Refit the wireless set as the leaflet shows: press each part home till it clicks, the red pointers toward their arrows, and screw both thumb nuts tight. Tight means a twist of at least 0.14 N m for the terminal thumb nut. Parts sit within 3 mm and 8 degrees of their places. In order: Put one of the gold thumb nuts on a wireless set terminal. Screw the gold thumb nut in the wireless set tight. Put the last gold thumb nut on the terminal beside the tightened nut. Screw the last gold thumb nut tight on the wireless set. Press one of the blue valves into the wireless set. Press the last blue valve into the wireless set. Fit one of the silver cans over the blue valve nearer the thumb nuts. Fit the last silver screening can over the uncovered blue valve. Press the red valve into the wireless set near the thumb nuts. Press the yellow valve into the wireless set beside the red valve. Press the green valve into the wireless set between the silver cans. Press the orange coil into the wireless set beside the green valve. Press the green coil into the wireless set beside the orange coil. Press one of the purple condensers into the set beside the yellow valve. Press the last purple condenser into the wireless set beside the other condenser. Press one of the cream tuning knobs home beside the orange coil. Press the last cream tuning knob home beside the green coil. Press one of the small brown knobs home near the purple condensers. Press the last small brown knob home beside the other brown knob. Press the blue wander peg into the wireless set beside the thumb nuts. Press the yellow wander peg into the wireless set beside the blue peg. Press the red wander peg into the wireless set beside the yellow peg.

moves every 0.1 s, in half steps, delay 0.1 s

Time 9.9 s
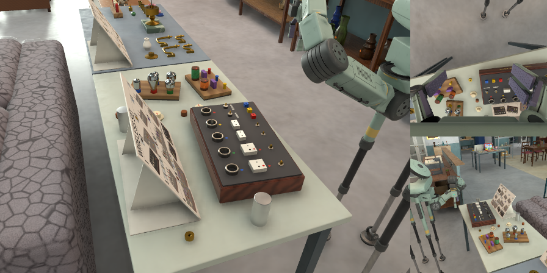C536 R586606536500600500510500401120e583588457

hold
B502498501
B507493505
B514486510
B522479515
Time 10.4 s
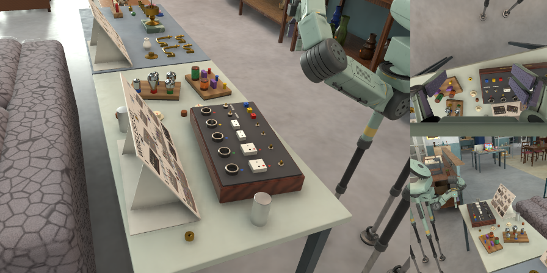C536 R584606536500600500511500401120e582588457

B528473519
B533468523
B538464526
B541461528
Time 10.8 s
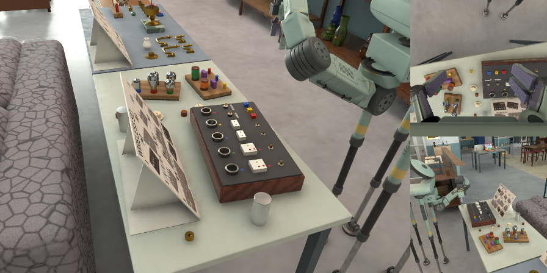C536 R567606539500600500517500401120e572588460

B543459530
B543459530
B542460529
B539463527
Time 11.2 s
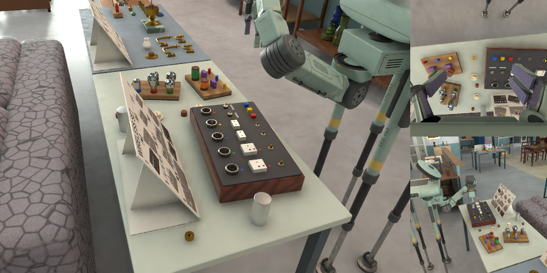C536 R544606541500600500525500403120e555588462

B535467524
B530471521
B525476518
B518482513
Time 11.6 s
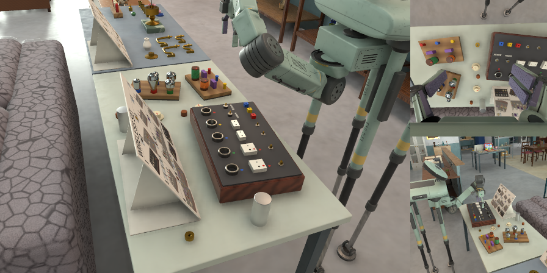C536 R525606542500600500532500405120e541588464

B511490508
hold
hold
hold
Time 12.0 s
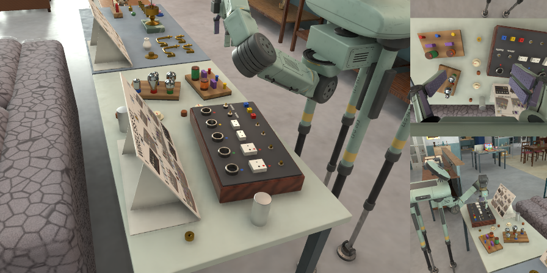C536 R520606541500600500534500406120e536588463

hold
hold
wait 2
R500498500
R500486500e500486500
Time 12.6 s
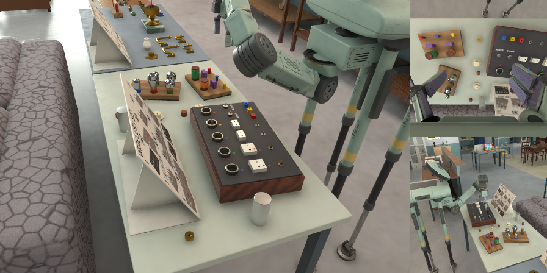C536 R520606541500600500534500406120e536588463

R500470500e500470500
R500460500e500458500
R500462500e500460500
R500472500e500470500
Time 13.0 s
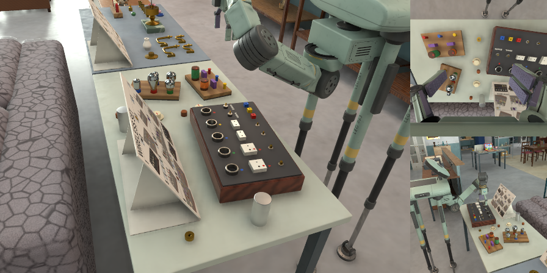C536 R520599541500600500534500406120e536581463

hold
R500498500
hold
hold
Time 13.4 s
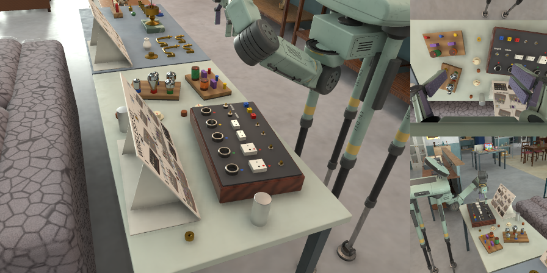C536 R520597541500600500534500406120e536579463

hold
R502504501500498500460
R506514502500494500460
R512540503500488500460
R517566505500482500460
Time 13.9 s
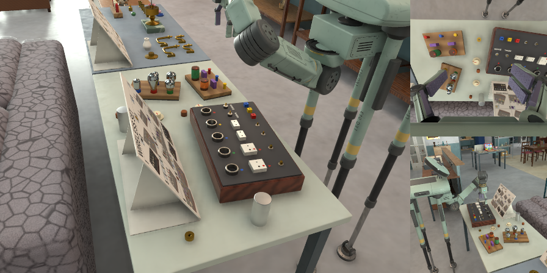C536 R521599541500600500537500407113e537580462

R519588507500478500460
R519600507500478500460
R519602505501478498460
R521604506502478501460
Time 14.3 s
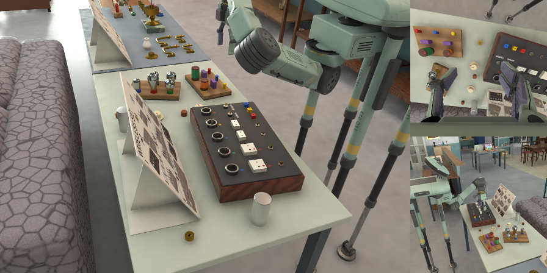C536 R524615542500600499549500413083e537584459

R521604506502478501500
R521606506500478500500
R519606507501478498500
R519604507500478500500
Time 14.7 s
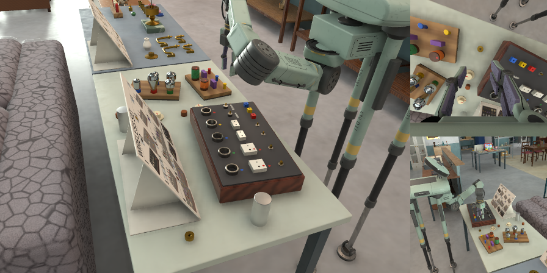C536 R529637544500600499562500422046e536590455

R519602505502478501500
R519594505502480501500
R514570504502486501500
R510546503500492500500
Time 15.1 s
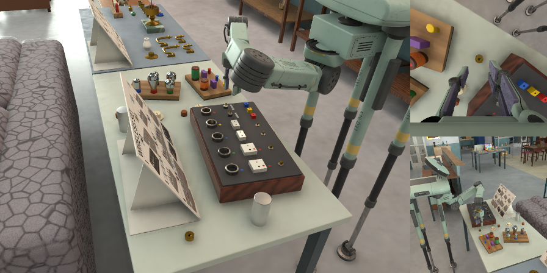C536 R532659545500600500574500432043e534596455

R504522501500496500500
hold
hold
hold
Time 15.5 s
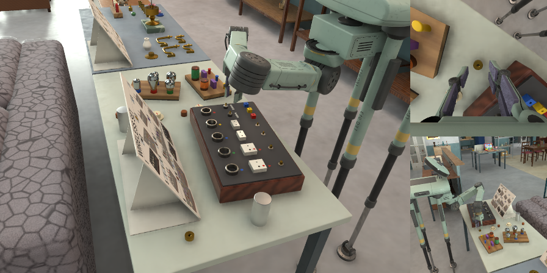C536 R534665545500600500576500435043e533597455

R500502500
R500510500
R498528499
R498544499
R498544499
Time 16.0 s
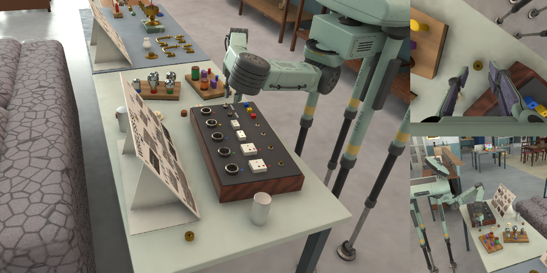C536 R533669545500600500576500435043e532600456

R498532499502498501469
R499518502
R500506500500500500500
R500500500
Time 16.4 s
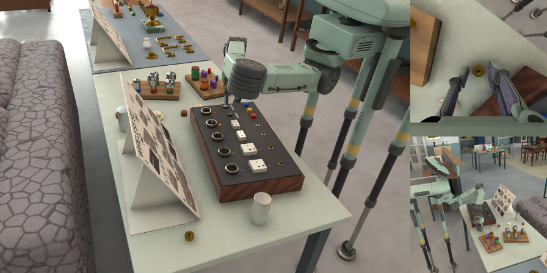C536 R533675545500600500577500436038e531602456

hold
hold
hold
hold
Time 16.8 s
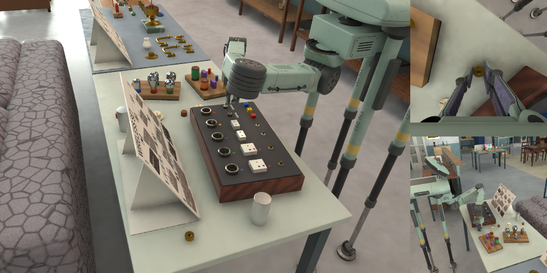C536 R533675545500600500576500436023e531602456

hold
hold
R500478500500496500500
R499454498500490500500
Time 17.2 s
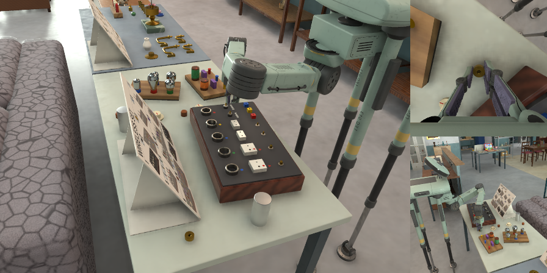C536 R533674545500600500577500436022e531601456

R497422489500468500500
R494402482500442500500
R494396476500418500500e538458475
R493410471501406498500e533476476
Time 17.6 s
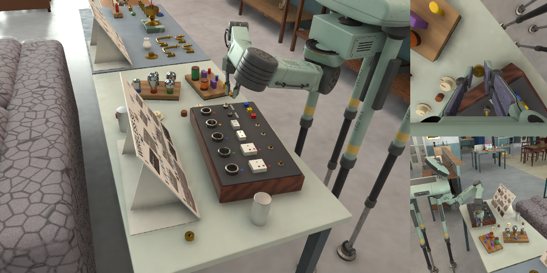C536 R532658543499600500592501461022e536593453

R490442468501398498500e528494474
R490474468499394498500e527494478
R491494471498396499500e520504478
R492498469498398499500e529492477
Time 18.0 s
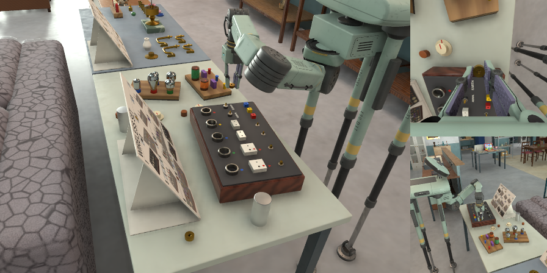C536 R530647536500600500591500542022e544591446

R492500469500398500500e525502476
R492500469500396500500e531494475
R492500469500394500500e528500479
R492500469500396500500e528500481
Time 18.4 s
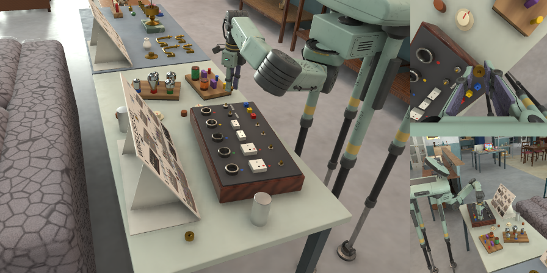C536 R529647530500600500546500589022e548590442

R491500471500396500500e524506480
R492500469500396500500e525502482
R492500469500398500500e531492483
R492500469500398500500e527498482
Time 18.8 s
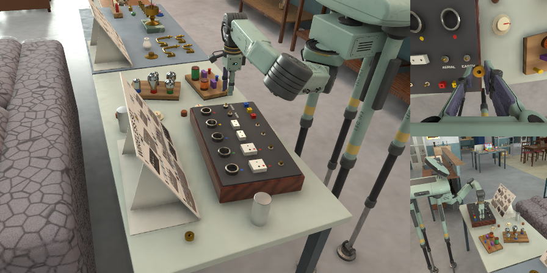C536 R527647523500600500473500596022e554591438

R491508471500400500500e527498484
R491514473500406500500e517514484
R494518478498428499500e512514487
R497516487500452500500e508508492
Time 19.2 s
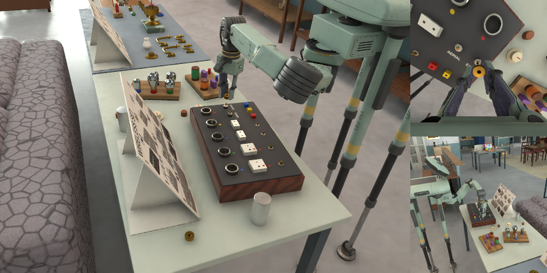C536 R525650517500600500415500553022e560592434

R500510494500476500500e507498498
Re504498499
hold
R498500501
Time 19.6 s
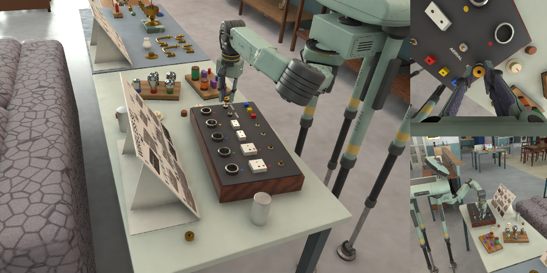C536 R525651516500600500410500544022e561592433

hold
R499502502
R499506502
R500508500
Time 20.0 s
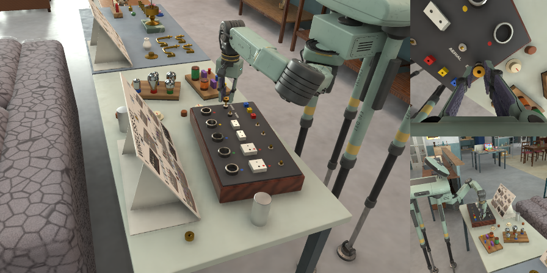C536 R525652516500600500410500544022e561592433

R498508499
R500510500
R500510500
R500510500
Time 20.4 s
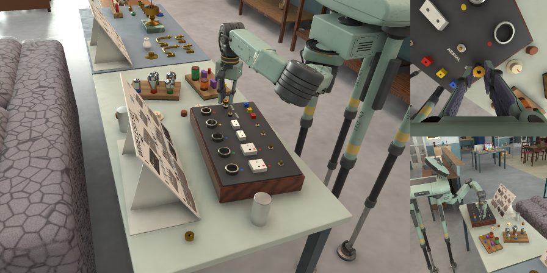C536 R525653516500600500410500544022e560593433

R500496500
hold
hold
hold
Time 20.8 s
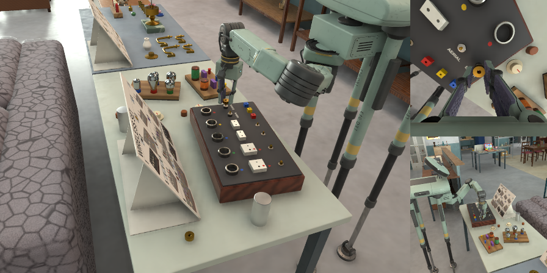C536 R525653516500600500410500544022e561593433

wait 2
R500502500
R500504500
R500504500
R500502500
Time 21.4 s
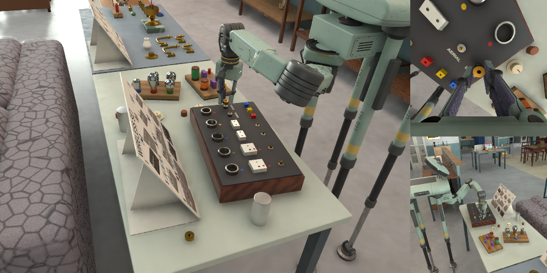C536 R525654516500600500410500544022e560593433

R500502500
R500504500
R500504500
R500504500
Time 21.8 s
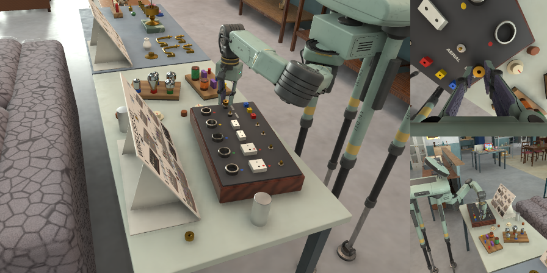C536 R525654516500600500410500544022e560593433

hold
R499502502
hold
R500504500
hold
R499504502
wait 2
R500502500
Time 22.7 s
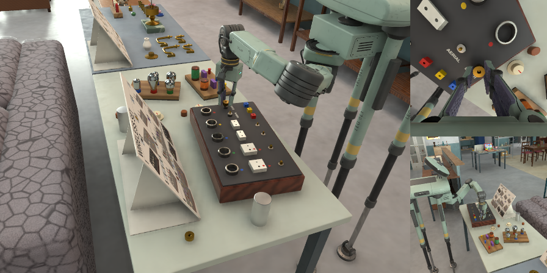C536 R525655516500600500410500544022e560593433

hold
R500504500
hold
hold
R498504499
R498502501
R499504502
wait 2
R501502502
hold
R502504501
R502504499
hold
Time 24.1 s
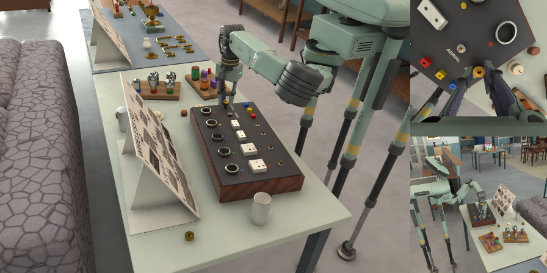C536 R525655516500600500410500544022e560593433

R501502498
R501504498
R499504496
R499504498
R497504497
R496504499
R494502498
R494504500
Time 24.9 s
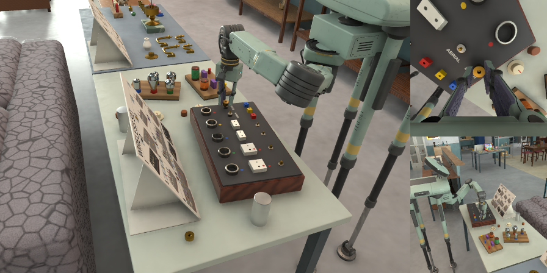C536 R525655516500600500410500544022e561593433

hold
R495504503
R498502501
R499502502
R502504501
R504504501
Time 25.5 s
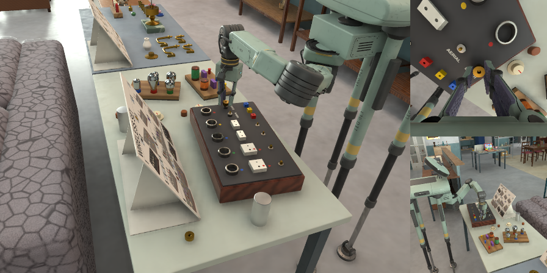C536 R525655516500600500410500544022e560593433

R504502499
hold
R502504499
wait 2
R506504502
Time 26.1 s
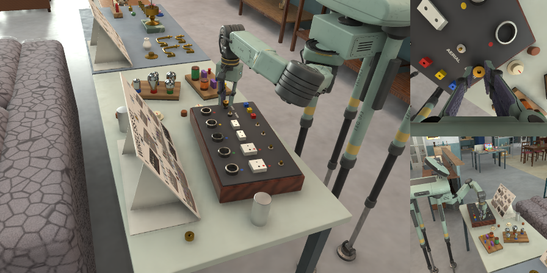C536 R525655516500600500410500544022e561593433

R506504500
R508504500
hold
R504502501
R502504501
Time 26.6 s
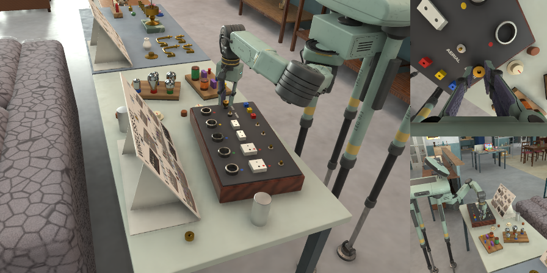C536 R525655516499600500410499544022e561593433

R500502500
R500500500
R498498499
R498496499
R498498499
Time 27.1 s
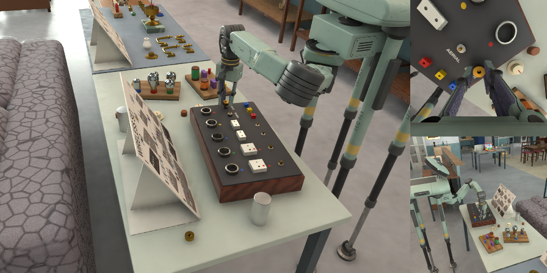C536 R525655516500600500410500544022e561593433

R498500499
R498502499
R498504499
R498506499
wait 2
R500504500
R501504498
R501504496
hold
R503504495
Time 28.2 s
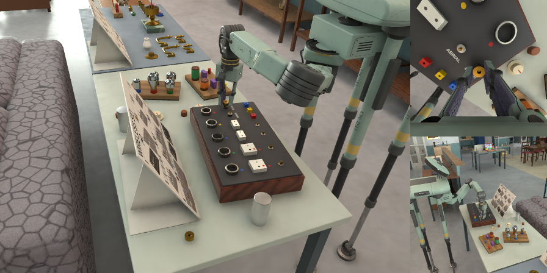C536 R525655516500600500410500544022e561593433

R504504493
R503504490498500499500
hold
R502504492
R501504496
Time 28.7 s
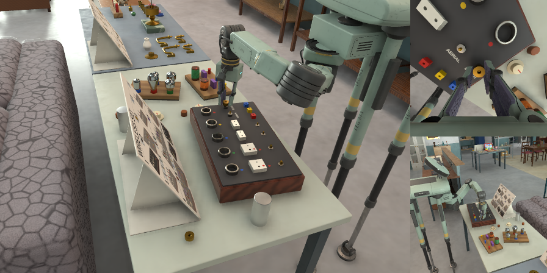C536 R525655516499600501410499545022e561593433

R500504500
R499504502
R499504504
hold
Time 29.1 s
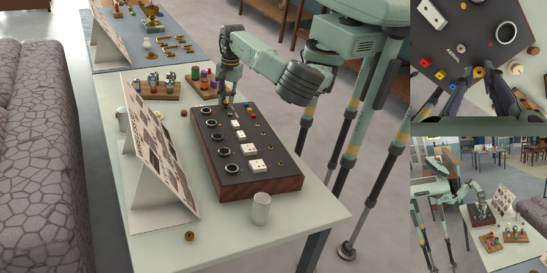C536 R525655516499600500410500544022e561592433

R499504504
hold
R499502502
R500504500
hold
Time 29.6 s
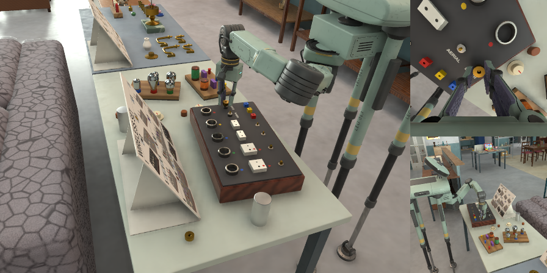C536 R525655516500600499410500544022e560592434

R500504500500502500500
hold
R498500499500500500500
R498498499
R497496497
R497498497
R497500497
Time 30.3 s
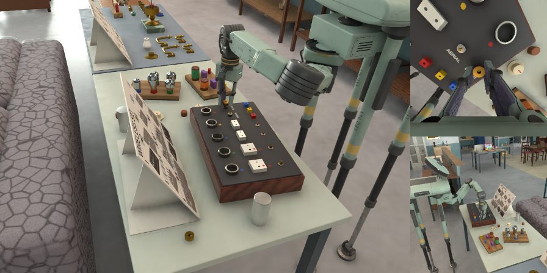C536 R525655516500600500411500545022e561592433

R497502497
R497504497
R497506497
R493506496
R491506494
R491504494
R493504496
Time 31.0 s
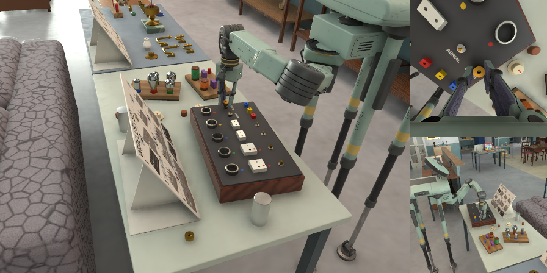C536 R525655516500600500411500545022e561593433

R497504497
R500504500
R502504501
R503502503
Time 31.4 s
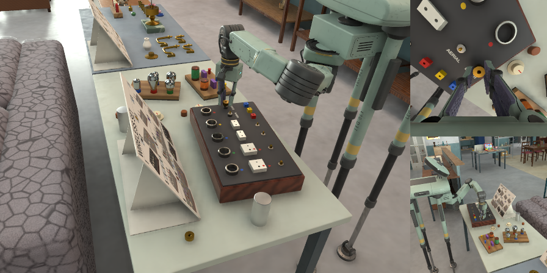C536 R525655516500600499410500545022e561592433

R505504503
hold
R504504501500502500500
R502502501
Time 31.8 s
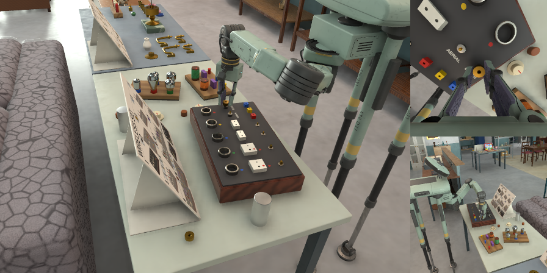C536 R525655516499600499410500544022e560592434

R502500501
R500496500
R498496499
R498498499
R498500499
R498502499500498500500
R500506500
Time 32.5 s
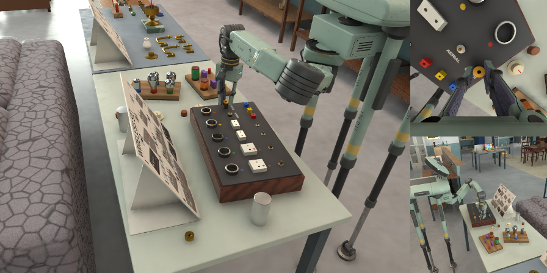C536 R525655516499600499411500545022e561592434

hold
hold
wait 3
R498504501
R496504501
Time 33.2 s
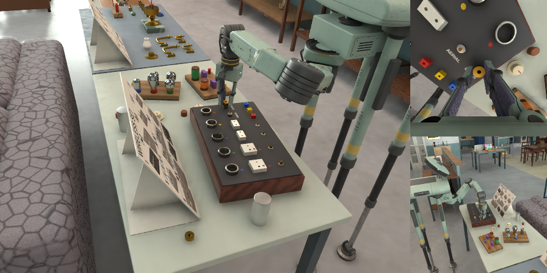C536 R525655516499600499410500544022e561592434

R495504503
R493504504
hold
R500500500500500500500
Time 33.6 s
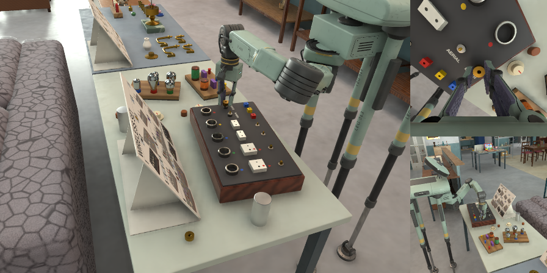C536 R525655516500600498410501544022e560591434

hold
hold
hold
hold
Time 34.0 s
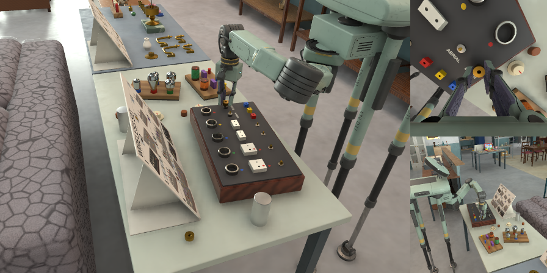C536 R525655516500600498410501544022e560591434

R498500499500550500500
R498500499500598500500
R498502499501622498500e477560492
R498500501501624498500
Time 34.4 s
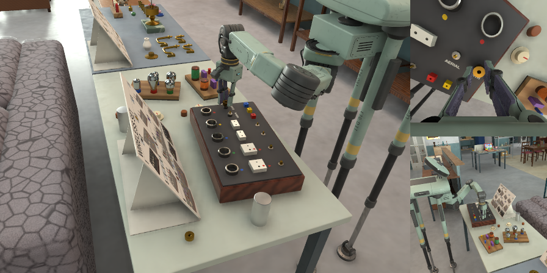C536 R525655516500600499447501585022e558599433

R499500502499624498500
R499500502498622499500e485530502
R499500502500624500500e494518500
R499500502501622498500e493514502
